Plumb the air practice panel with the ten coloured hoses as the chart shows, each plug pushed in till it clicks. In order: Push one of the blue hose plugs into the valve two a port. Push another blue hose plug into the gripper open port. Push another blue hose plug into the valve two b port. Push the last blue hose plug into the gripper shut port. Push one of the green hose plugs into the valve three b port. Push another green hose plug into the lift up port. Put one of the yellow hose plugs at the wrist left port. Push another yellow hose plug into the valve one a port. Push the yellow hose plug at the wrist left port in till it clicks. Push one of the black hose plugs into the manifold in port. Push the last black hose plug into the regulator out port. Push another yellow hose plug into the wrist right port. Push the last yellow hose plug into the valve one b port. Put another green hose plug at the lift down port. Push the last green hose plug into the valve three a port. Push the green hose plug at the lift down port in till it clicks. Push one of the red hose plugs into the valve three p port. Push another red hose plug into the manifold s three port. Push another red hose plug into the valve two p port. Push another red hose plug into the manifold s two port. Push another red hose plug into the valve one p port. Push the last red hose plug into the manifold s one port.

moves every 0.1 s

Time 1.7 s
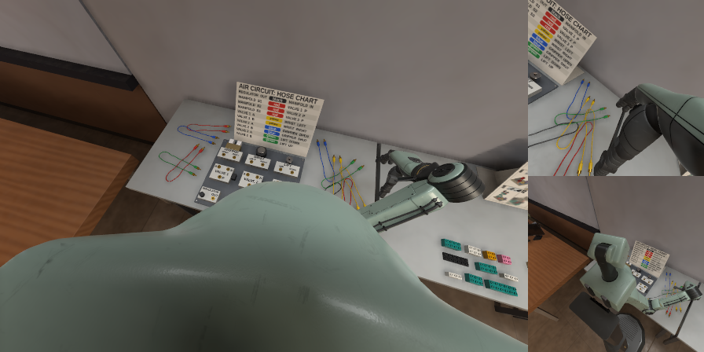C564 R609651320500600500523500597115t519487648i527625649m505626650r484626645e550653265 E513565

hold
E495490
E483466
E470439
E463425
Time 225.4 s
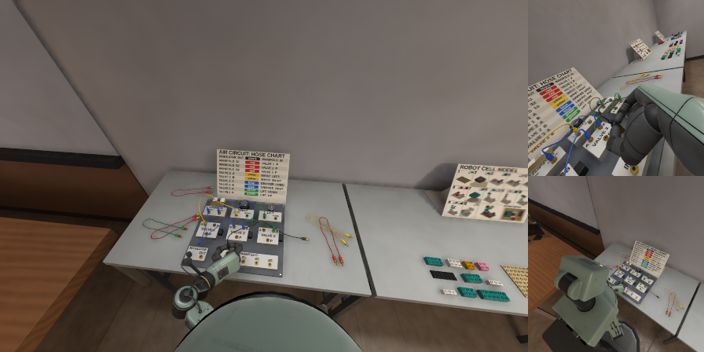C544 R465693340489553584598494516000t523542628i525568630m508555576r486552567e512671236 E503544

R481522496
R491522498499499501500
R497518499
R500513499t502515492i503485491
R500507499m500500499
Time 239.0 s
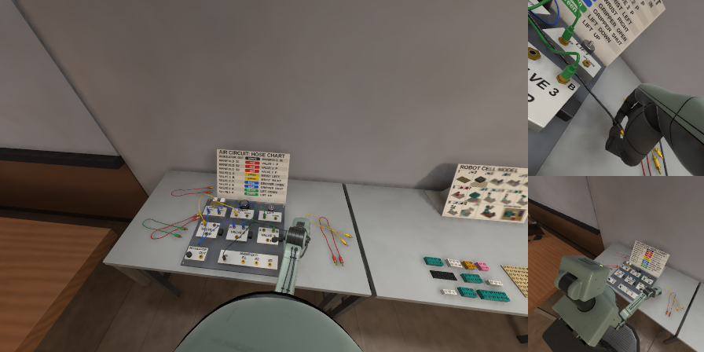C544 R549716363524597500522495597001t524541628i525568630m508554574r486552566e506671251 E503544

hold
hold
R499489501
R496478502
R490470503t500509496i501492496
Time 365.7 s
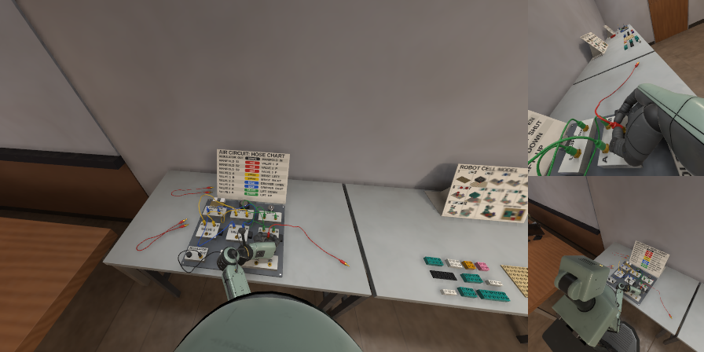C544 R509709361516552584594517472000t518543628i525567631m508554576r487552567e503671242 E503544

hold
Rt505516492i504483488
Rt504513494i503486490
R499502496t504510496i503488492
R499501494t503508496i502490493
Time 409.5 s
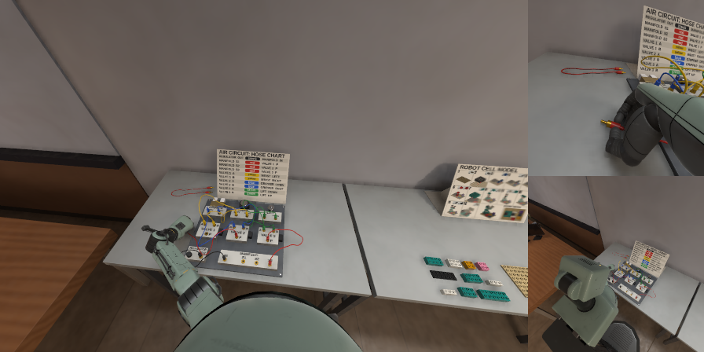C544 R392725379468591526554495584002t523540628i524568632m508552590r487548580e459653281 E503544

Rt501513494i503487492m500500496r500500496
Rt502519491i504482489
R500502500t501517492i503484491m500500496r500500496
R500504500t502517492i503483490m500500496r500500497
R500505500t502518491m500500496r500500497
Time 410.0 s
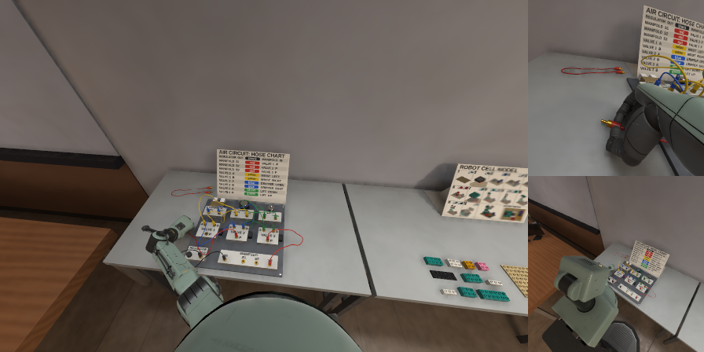C544 R392725379468591526554495584000t523541627i525567630m508552584r487549574e459652282 E503544

Rm500500496r500501497
R501506500m500500496r500501497
R501505500
R501501500m500500497r500501497
R501496500
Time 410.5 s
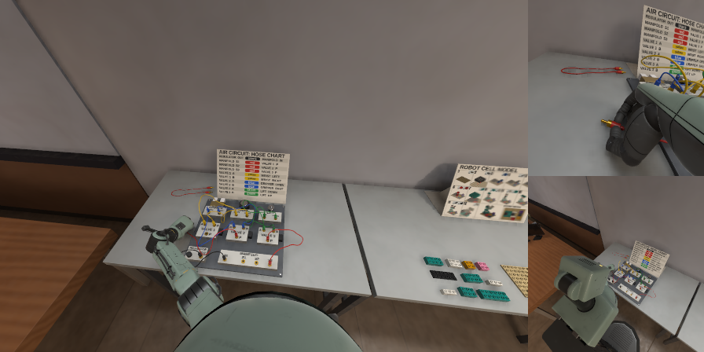C544 R392725379468591526554495584000t523542628i525567630m508552578r487550570e459653281 E503544

R500490500m500501498r500501498
R500485500t501514493i503486491m500501498r500501498
R500484500t500510495i502489494m500501497r500501498
R500485500t500507497i502492496m500501498r500501498
R500491500
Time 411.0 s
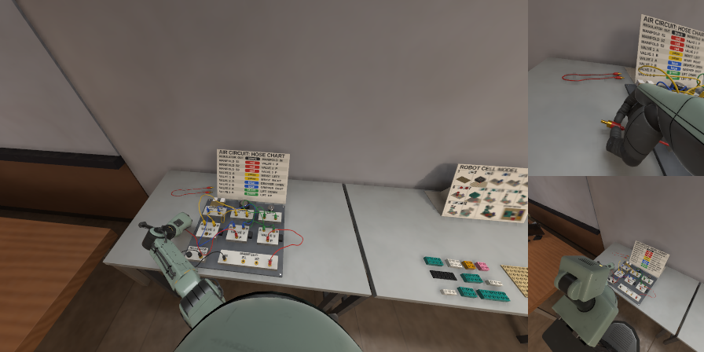C544 R392717379468591526554495584000t523541628i525567630m508554575r487551567e460654280 E503544

Rr500501500
hold
hold
R502489499
R505479497
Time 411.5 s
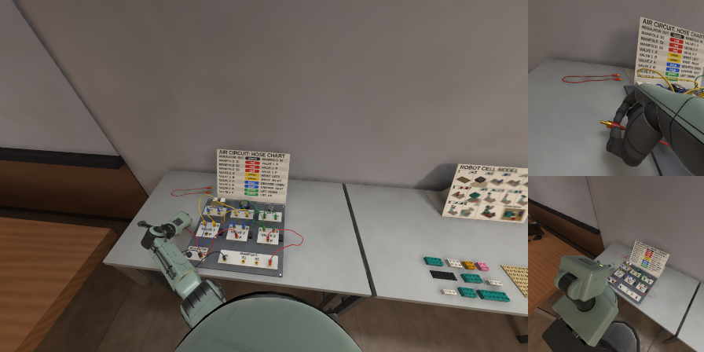C544 R393715378468591526554495584000t522541628i526567630m508554575r487552567e461655279 E503544

R511471493t501509496i501491495m500500501
R518468489t501511495i501489494
R523464487t502513494i502487493
R525461485499500499500t502515492i503485491
R527458484498500495500t502517491i502484490
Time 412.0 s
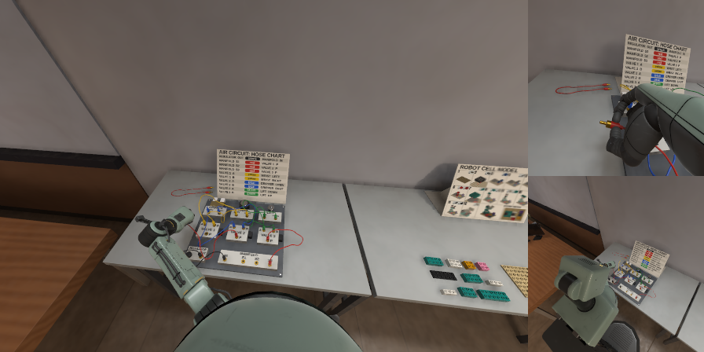C544 R404694371469592526554494584000t522541628i527566630m508554575r487552567e470661272 E503544

R529455483497499491500t503519490i500483489
R531455482495498487500
R532456482493497482500
R536464482492496478500
R540478480491496475500
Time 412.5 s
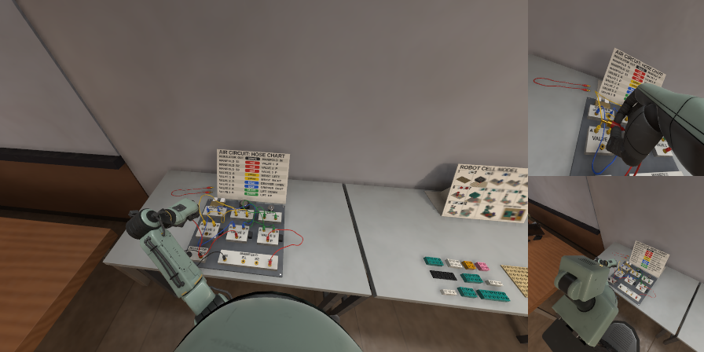C544 R421673361493598516547489587000t522542628i525566630m508554575r487552567e471661272 E503544

R543493481490496473500
R543505482490496473500
R542512483490496473500
R540515484490495472500
R540515485491495472500
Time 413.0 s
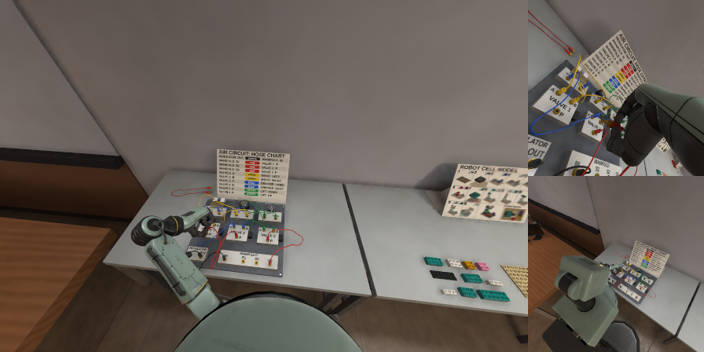C544 R449676350545589499531485594000t522542628i525566630m508554575r487552567e474663268 E503544

R540516484491496473500
R542517483490496473500
R544518482490496473500
R547519481491496475500
R549520480492496477500
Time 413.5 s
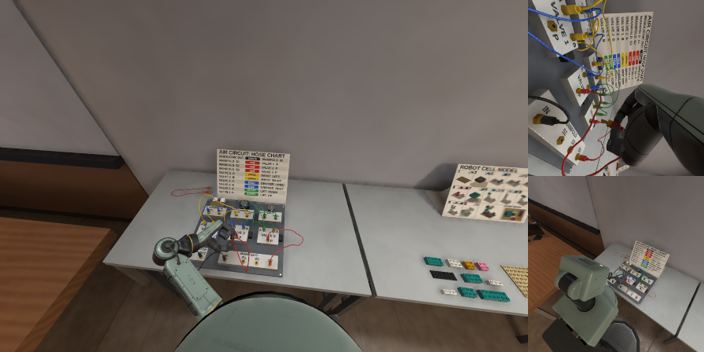C544 R472683340580560492518490598000t522542628i525566630m508554575r487552567e485668258 E503544

R547520480494496481500
R543519482496497486500t503514493i503487492
R537519485497499491500t502511495i502489494m500500499
R530520488498500495500t502508497i502492496
R520521492
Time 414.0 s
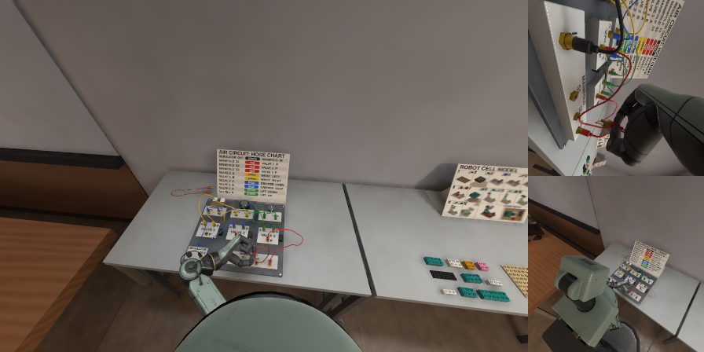C544 R495693331592538491512494599000t523541628i525566631m508554575r487552567e501671245 E503544

R510521495t501508496
R504518498m500500501
R501515499
R500509500
R500503500500499500500t501509496i501491495
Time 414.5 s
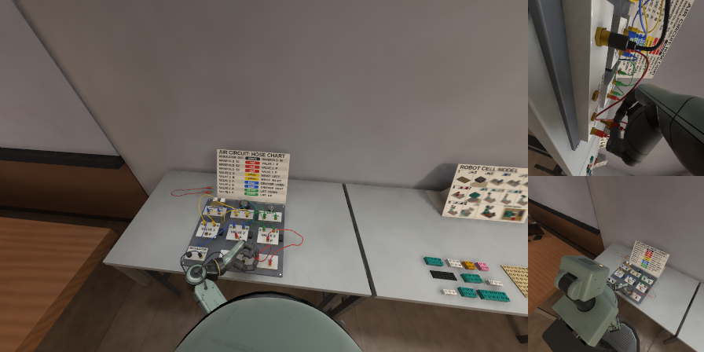C544 R498702330592538491512494599000t523541628i526566631m508554576r487552567e503671243 E503544

hold
hold
hold
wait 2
R497503501500500496500
R494505502500500493500
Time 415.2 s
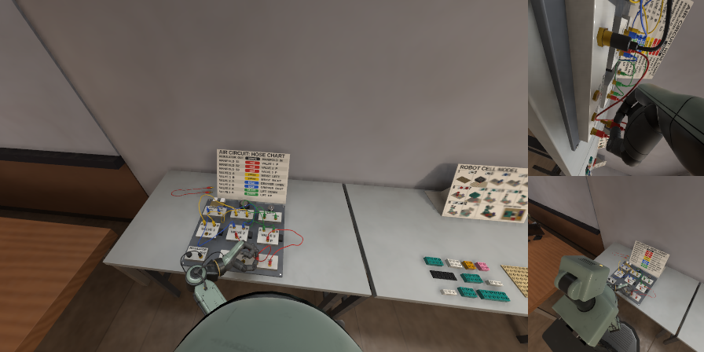C544 R498703330593536492511494599000t523541628i525566631m508554576r487552567e502671243 E503544

R495505501500500495500t501510496i501490495
R498505500t501512495i502488494
R500505500
R500504500t501510496i501490495
R500505500
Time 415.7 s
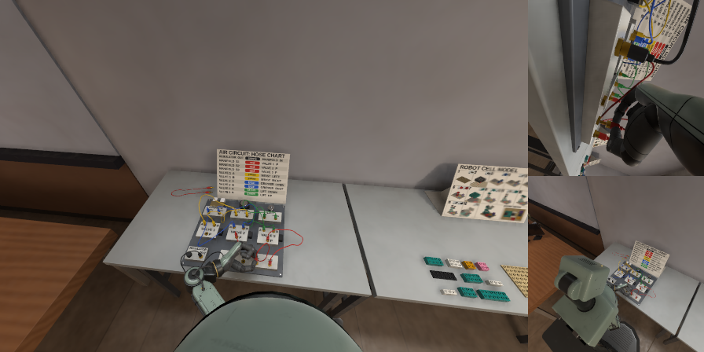C544 R496705330595531492511493599000t522541629i527566631m508554576r487552567e500671245 E503544

R500505500
hold
hold
Rt502512494i502488493
Rt502514493i503486492
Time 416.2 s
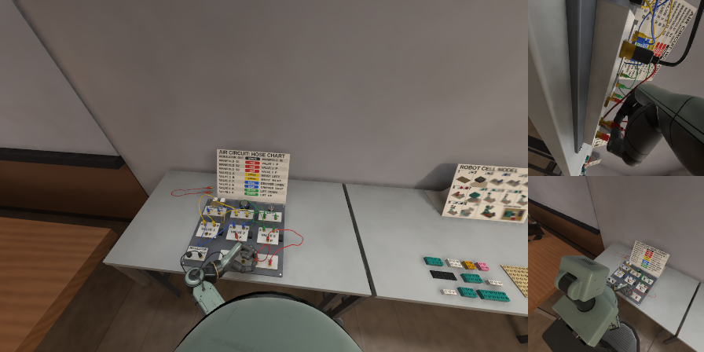C544 R496706330595532492511493599000t522541629i525566631m508554576r487552567e500671245 E503544

Rt502516492i503485491
Rt503518491i504483489
Rt503520490i504481488
Rt503521489i504480487
Rt503517492i504484490
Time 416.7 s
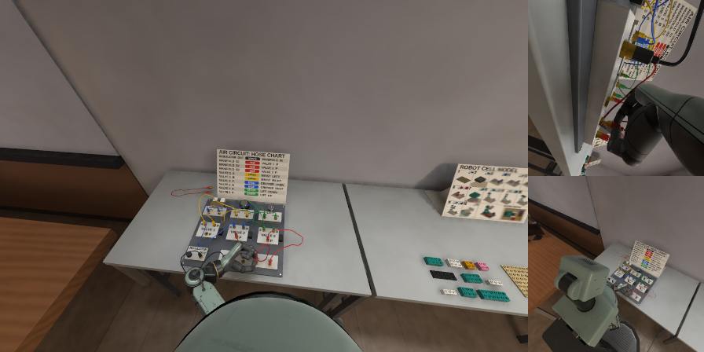C544 R496706330595532492511494599000t521541629i525566631m508554576r487552567e500671245 E503544

Rt503513494i503487492m500500499
R500502500t502510495i502490494
R501504500
R501506501t502512494i502488493m500500501
R501507501t502514494i503486492
R500507500t503516492i503484490
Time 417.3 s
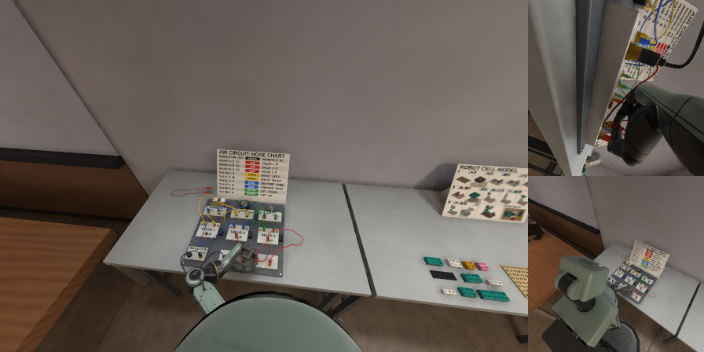C544 R496708331595532492511493599000t521541629i525566631m508554575r487552567e500671245 E503544

R501508500t504518491i504482489
R501509500499500500500t504520490i504481488
R501509500t504521489i503480487
R501508500i504480487
hold
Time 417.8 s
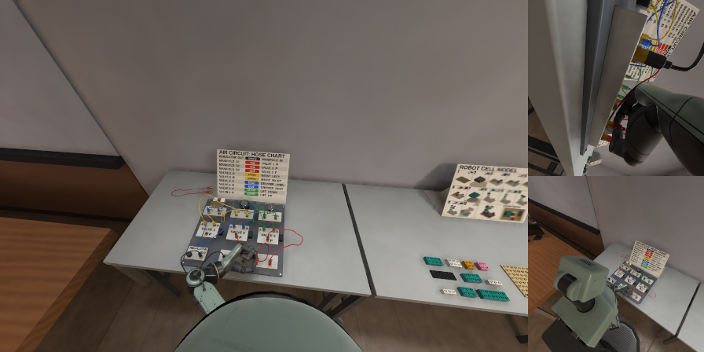C544 R496710331594532492511493599000t518542628i525566632m508554576r487552567e500671246 E503544

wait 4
R501504500t507518491i504482488m500500501r500499501
R501503500t505509495i501492493m500499505r500498505
R501502500t504498499i499505497m500498510r500497510
R501501500t504493501i499511499m500499511r500499509
R499500501t504492501i499511500r500499507
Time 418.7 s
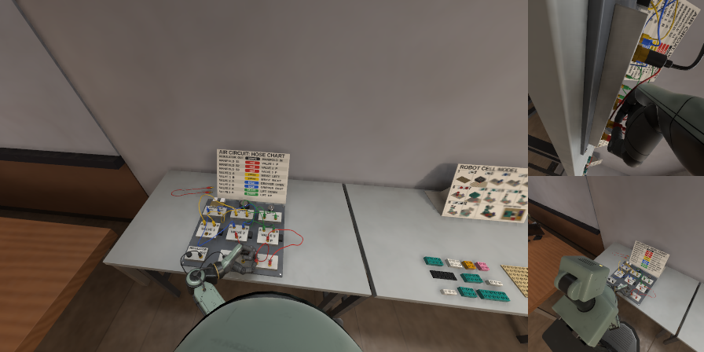C544 R496710330594532492511494599000t520541627i524569629m508552583r487549574e500671245 E503544

R498498501t502493502i499508501m500499504r500499504
R494490501t500498500i499502500m500500502
R490481501
R485472504499500501500t499501500i500499500
R481465508498499502500
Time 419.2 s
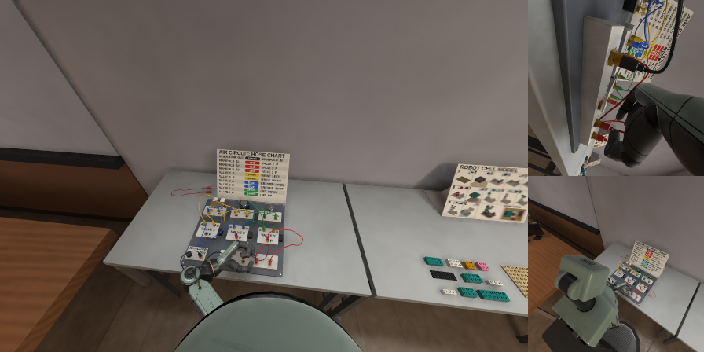C544 R492702331594532492510495599012t522534629i523578630m508552589r487548579e498671247 E503544

R475460515496496503500
R470459522493494505500
R466463529491492508500
R463470534491491510500
R459480538491489512500
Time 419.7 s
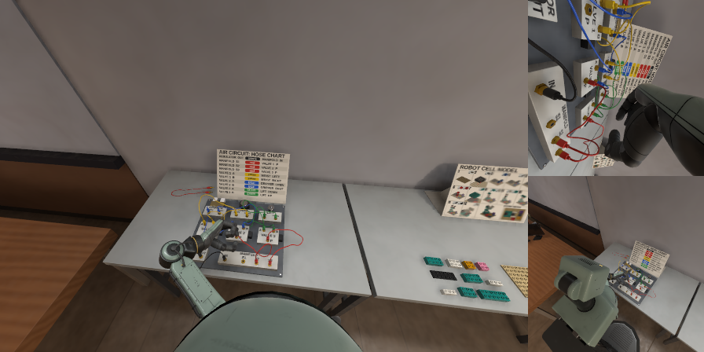C544 R475682345590543498498508600011t522535629i523578630m508552589r487548579e486669258 E503544

R457490540491488513500
R457495540493488513500
R457497540494488514500
R457497540495487516500
R458498540496487516500
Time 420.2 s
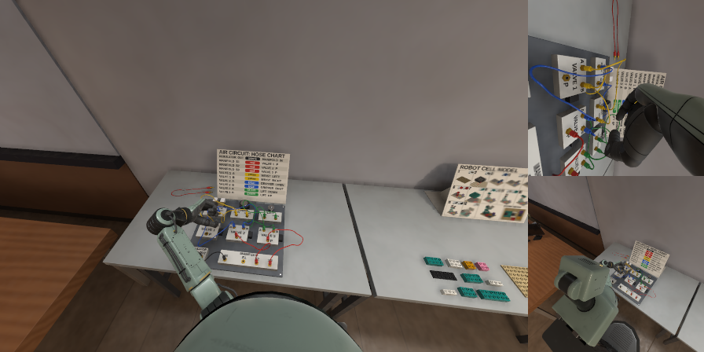C544 R452679366578563508475519595011t522535629i523578630m508552589r487548579e473661275 E503544

R458503540497488516500
R458508540498489517500
R461516538500490517500
R464522535501490516500
R469525530502492514500
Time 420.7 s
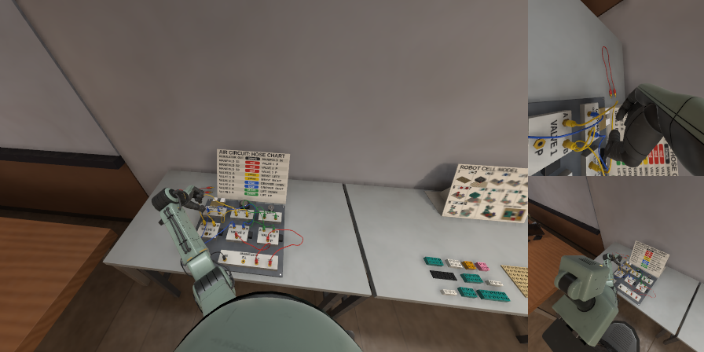C544 R427686390552583520449511586011t522535629i523578630m508552589r487548579e467652289 E503544

R473526526502493512500
R477526521502494511500
R481523518502496510500
R485520514502497508500
R488515511502497506500
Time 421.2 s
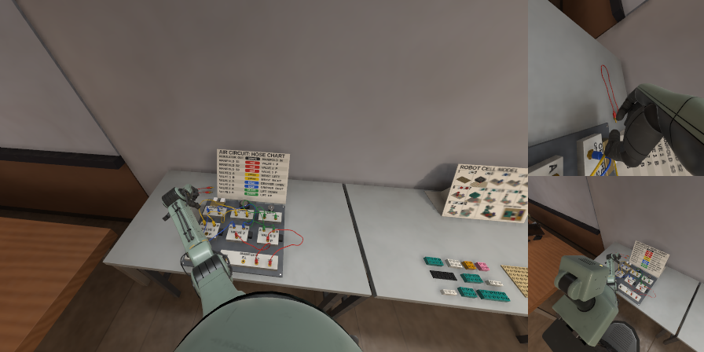C544 R413697402535590526441499581011t522535629i523578630m508552589r487548579e465647295 E503544

R491511507502498505500
R495507505501499504500
R498504502
hold
hold
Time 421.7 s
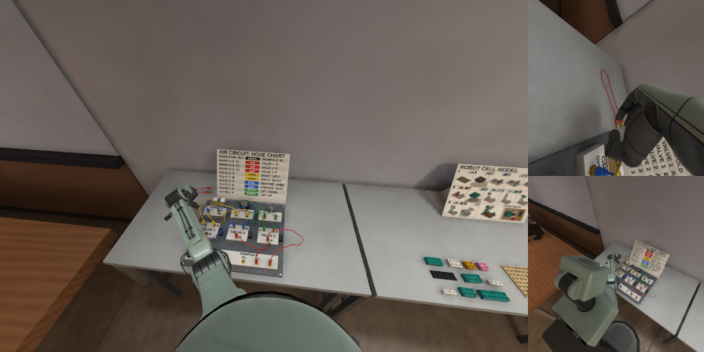C544 R410701405530591528439495579011t522535629i523578630m508552589r487548579e465646297 E503544

hold
hold
B505500500
B516500500
B529500500
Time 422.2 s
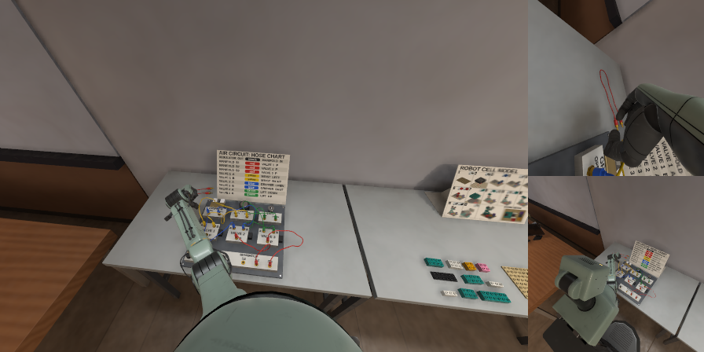C543 R410700406530591529439495579011t522535629i523578630m508552589r487548579e465646299 E503544

B540500500
B547500500
R500502503500500500500 B549500501
B546500501
R500498498 B538500500
